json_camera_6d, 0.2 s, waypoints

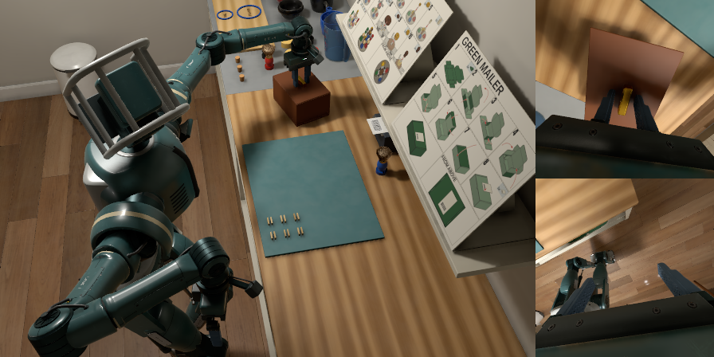R -101 291 1276, 4 69 73, -4 73 -68, 110. L 115 -335 2068, 4 69 72, -89 35 -28, 34. Base. Camera 2242, -4 -69 -73
{"right": {"position": [-0.101, 0.291, 1.276], "rotation": [0.998, 0.005, -0.056, -0.042, 0.728, -0.685], "gripper": 0.110}, "left": {"position": [0.115, -0.335, 2.068], "rotation": [0.445, 0.636, -0.631, -0.895, 0.346, -0.282], "gripper": 0.034}, "base": [0.000, 0.000, 0.000]}

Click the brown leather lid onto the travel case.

{"right": {"position": [-0.101, 0.291, 1.276], "rotation": [0.998, 0.005, -0.056, -0.041, 0.728, -0.685], "gripper": 0.110}, "left": {"position": [0.110, -0.360, 2.040], "rotation": [0.445, 0.636, -0.631, -0.895, 0.343, -0.285], "gripper": 0.034}, "base": [0.000, 0.001, 0.001]}
